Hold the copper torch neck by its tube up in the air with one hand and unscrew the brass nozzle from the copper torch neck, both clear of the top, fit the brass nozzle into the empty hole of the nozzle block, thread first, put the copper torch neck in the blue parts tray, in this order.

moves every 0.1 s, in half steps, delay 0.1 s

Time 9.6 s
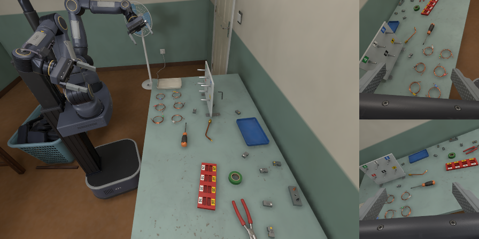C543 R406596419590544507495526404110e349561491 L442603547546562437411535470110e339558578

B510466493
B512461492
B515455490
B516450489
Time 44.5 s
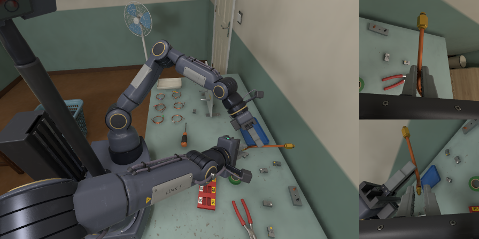C543 R548628348568545558470589465015e455563271 L564632354548565441485440422007e480584443

R496498501574550563500
R496498501575550562500
R498498500576550564500
R498498500575550562500
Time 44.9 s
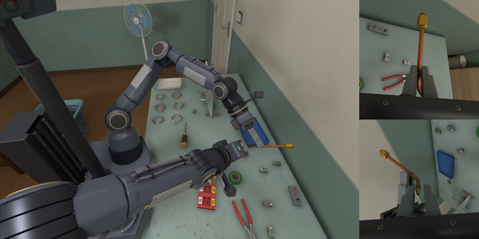C543 R548628348568545557432567529015e455564270 L564632354548565441485440422007e480584443

R498498500575550562500
R496498501573548561500
R498498500574548563500
R498498500574550563500
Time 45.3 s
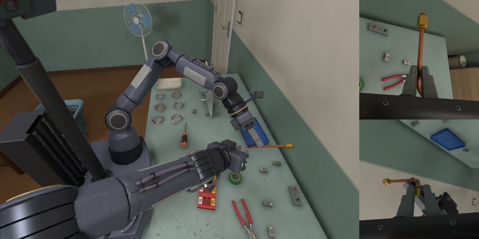C543 R548628348568545557434505575015e455564269 L564632354548565441485440422007e480584443

R498498500576550564500
R496498501575550562500
R498498500575550562500
R498498500573548561500
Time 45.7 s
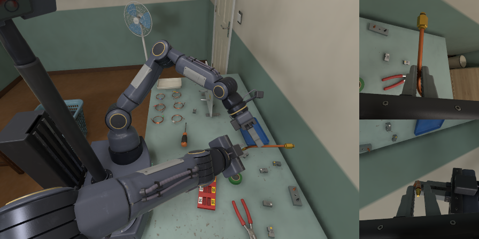C543 R548628348568546557477439576015e455564269 L564632354548565441485440422007e480584443

R498498500575550562500
R496498501574550563500
R496500501576550564500
R498498500575548560500
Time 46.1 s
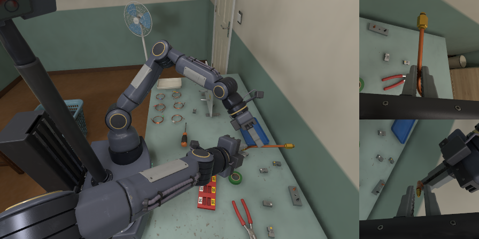C543 R548628348568546557533411532015e456565268 L564632354548565441485440422007e480584443

R500498498575550562500
R498498500575550562500e511514482
R496496503574550563500e516522473
R498500500574550563500
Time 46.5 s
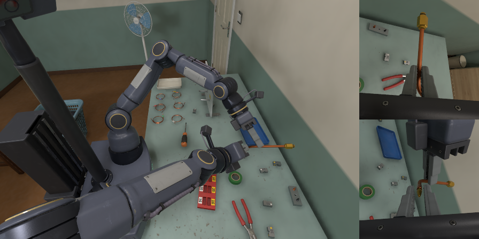C543 R548628348568545557570436468015e458568264 L564632354548565441485440422007e480584443

R498498500575550562500
R498498500575550562500
R498498498575550562500
R498498500578550564500
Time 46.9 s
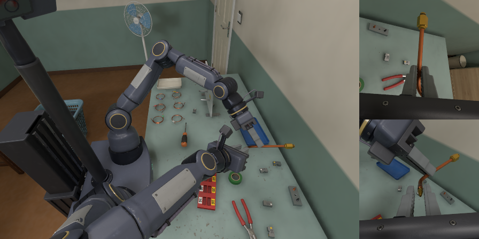C543 R548628348568546557564500423015e463576255 L564632354548565441485440422007e480584443

R498498500575548562500
R498498500574548563500
R496498501575550562500e526544473
R496498501576552564500
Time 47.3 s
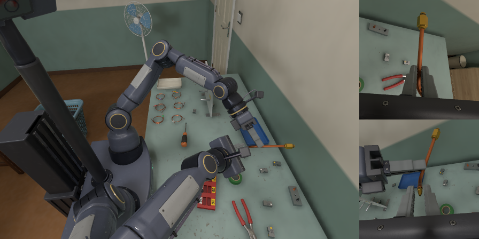C543 R548628348568546558521563425015e467584249 L564632354548565441485440422007e480584443

R498498500576550564500
R498498502571546559500
R498500500547532539500
hold
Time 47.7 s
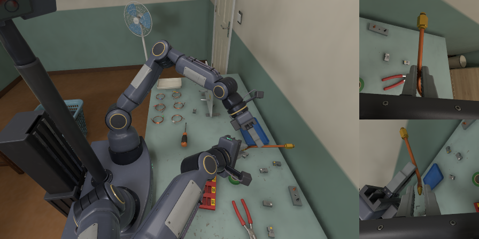C543 R548628348568545558467589469015e471591246 L564632354548565441485440422007e480584443

hold
R496498503500500500485
Re506506499
hold
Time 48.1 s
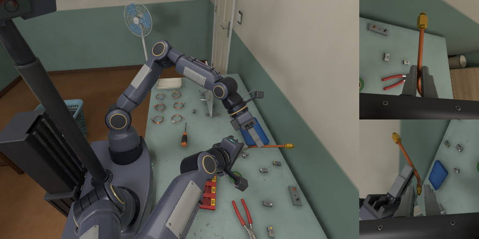C543 R547628348568545557464589473015e471592246 L564632354548565441485440422007e480584443

R498498500
hold
hold
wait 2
R498498500469480473500
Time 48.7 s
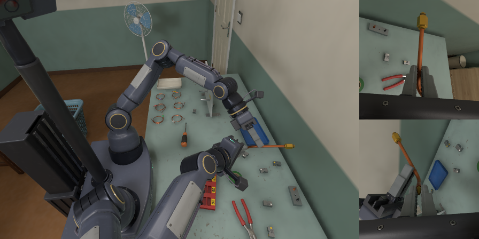C543 R548628348568545557464589473007e472592246 L564632354548565441485440422007e480584443

R498498500438460448500
R498498500424450436500e481462519
R498498502426450437500
R498498500424450436500
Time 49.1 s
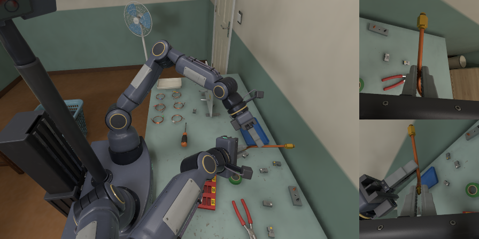C543 R548628348568545558506575434007e468584249 L564632354548565441485440422007e480583443

R498496500424450434500e478462528
R496496503424450436500
R498498502424450436500
R498498502426450435500 L498498500
